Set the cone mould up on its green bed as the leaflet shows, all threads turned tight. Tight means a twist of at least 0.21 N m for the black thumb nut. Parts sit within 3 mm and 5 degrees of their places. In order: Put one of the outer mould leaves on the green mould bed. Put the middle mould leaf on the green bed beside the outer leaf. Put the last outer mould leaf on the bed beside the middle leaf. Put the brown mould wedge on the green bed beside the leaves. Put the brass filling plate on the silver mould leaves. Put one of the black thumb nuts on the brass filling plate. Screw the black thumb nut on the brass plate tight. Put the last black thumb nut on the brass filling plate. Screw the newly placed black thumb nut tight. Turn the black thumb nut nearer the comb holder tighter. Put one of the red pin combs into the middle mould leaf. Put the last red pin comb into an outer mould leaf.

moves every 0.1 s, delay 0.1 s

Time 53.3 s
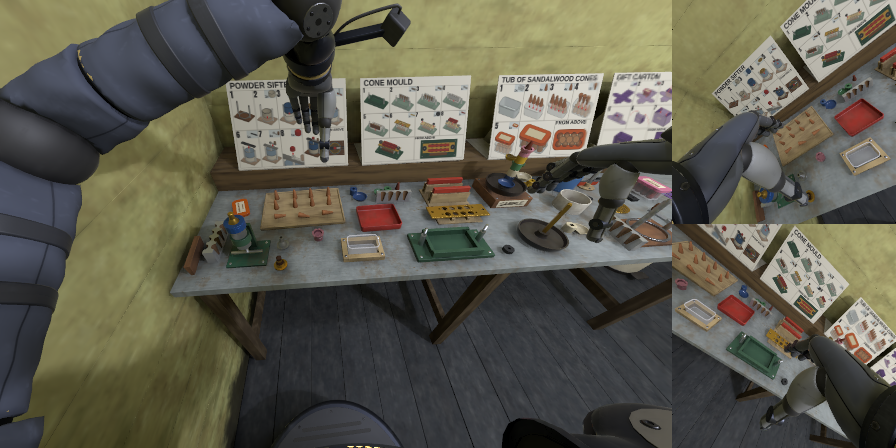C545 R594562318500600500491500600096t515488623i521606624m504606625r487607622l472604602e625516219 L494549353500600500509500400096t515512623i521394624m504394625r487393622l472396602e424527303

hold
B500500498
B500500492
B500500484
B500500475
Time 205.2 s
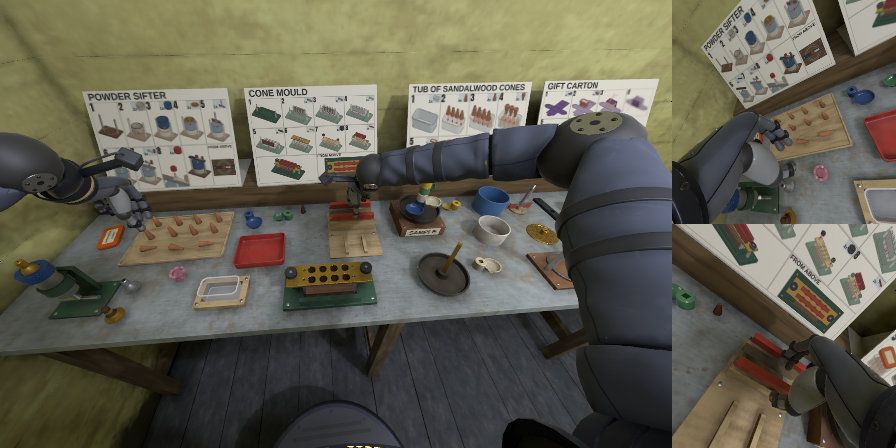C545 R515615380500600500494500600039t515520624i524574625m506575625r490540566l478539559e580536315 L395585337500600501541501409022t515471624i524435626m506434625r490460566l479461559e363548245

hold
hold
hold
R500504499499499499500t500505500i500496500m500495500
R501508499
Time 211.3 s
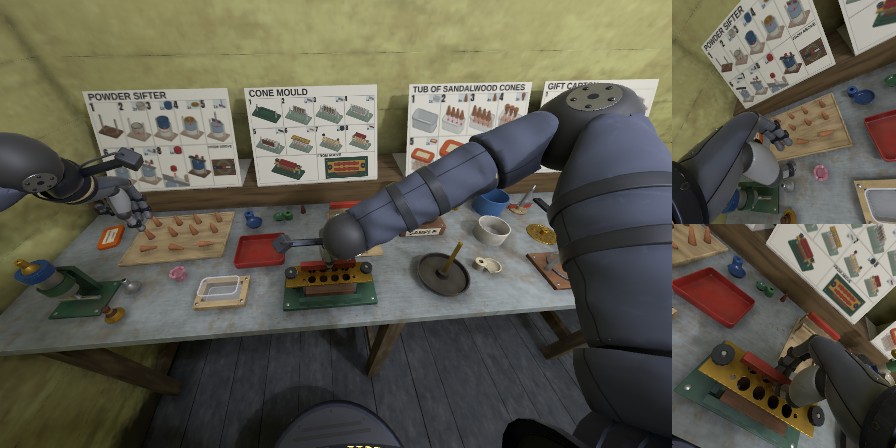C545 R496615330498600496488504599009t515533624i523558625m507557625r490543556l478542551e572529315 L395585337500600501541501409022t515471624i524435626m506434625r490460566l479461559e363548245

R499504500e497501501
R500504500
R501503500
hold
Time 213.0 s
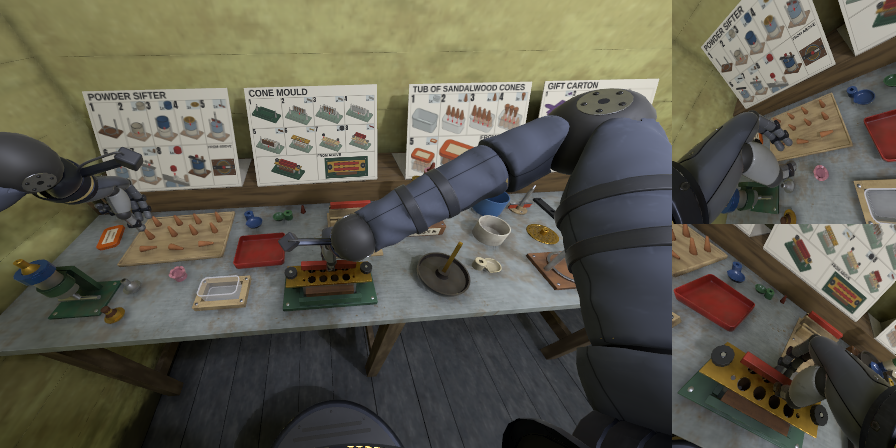C545 R496615330491600496488503599009t514533624i524558625m505557625r490543556l478542551e576530314 L395585337500600501541501409022t515471624i524435626m506434625r490460566l479461559e363548245

R499501500501500498500
R500503500
R501505500
R500504500
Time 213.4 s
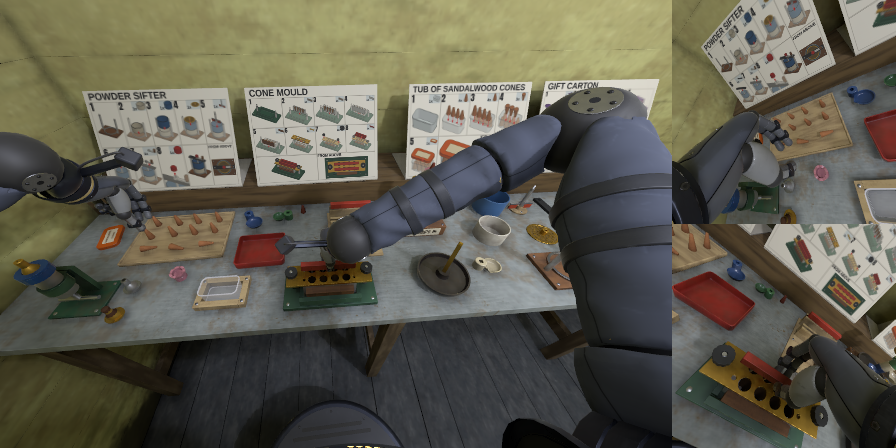C545 R496616330494600497488502599009t514533624i524558625m505557625r490543556l478542551e574529315 L395585337500600501541501409022t515471624i524435626m506434625r490460566l479461559e363548245

R500503500
hold
hold
hold
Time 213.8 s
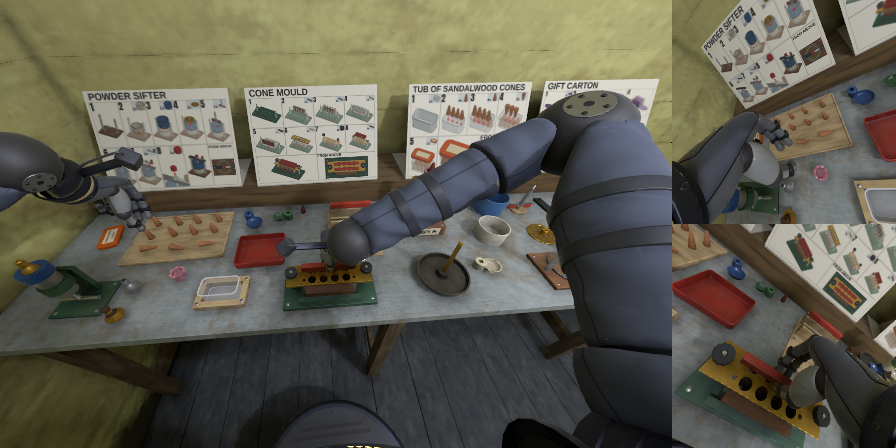C545 R496617330494600497488502599009t514533624i524558625m505557625r490543556l478542551e573530315 L395585337500600501541501409022t515471624i524435626m506434625r490460566l479461559e363548245

Rt500508498i499498500m500495498
R500501500t499500500i499500500m500499500
R500502500t500498500i500501500m500501500
Rt500498500i501503500m500503500
R500499499t500497500i501504500m500504500
R500494500t500493500i500508500m500510500r500499502l500499501
R500490500t501489500i500513500m500514500r500497503l501497503e502492497
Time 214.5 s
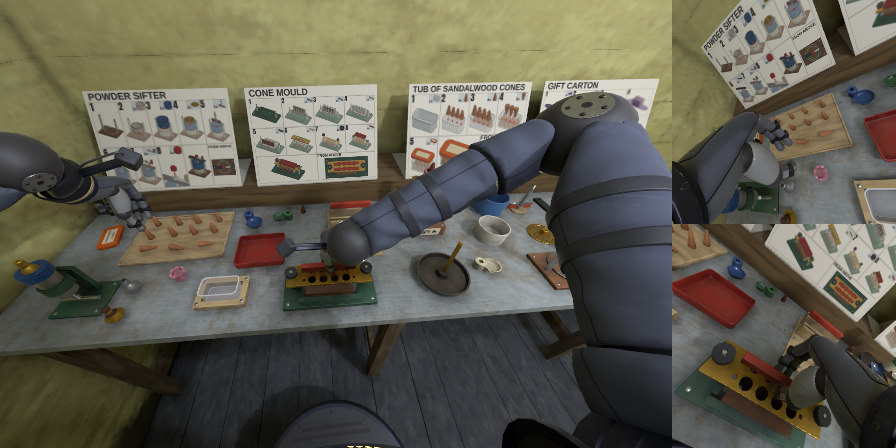C545 R496617330494600497488502599015t514530624i524561625m505560625r490543556l478542551e573531315 L395585337500600501541500409022t515471624i524435626m506434625r490460566l479461559e363548245

R501487500r500498506l501498505e502488495
R501486504i500507500m501507500r500499504
R503486510r500500503
R506490521i499501500r500500502l500500502
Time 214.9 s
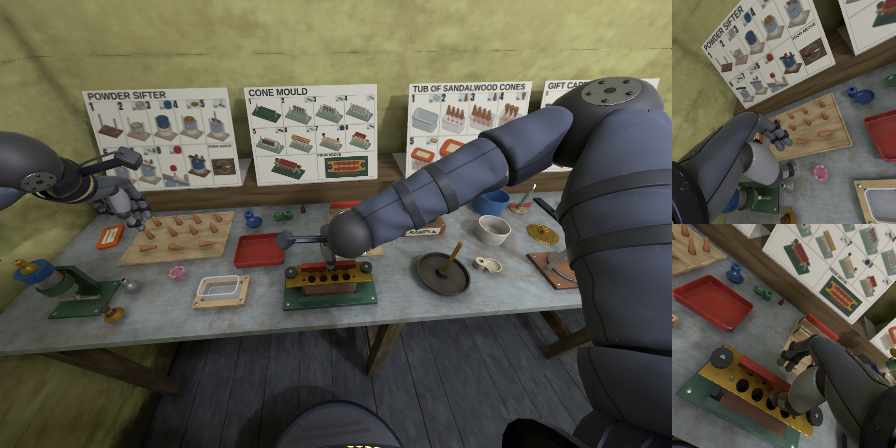C545 R496612330494600497488502599038t515520624i524574625m506574625r490540561l479539555e574526313 L395585337500600501541501409022t515471624i524435626m506434625r490460566l479461559e363548245

R509495532500501499500r500500502
R511499542r500500502l500500502e508503499
R512502548501501499500r500500502e506504500
R513503550501501498500r500500502l501500502e503508502
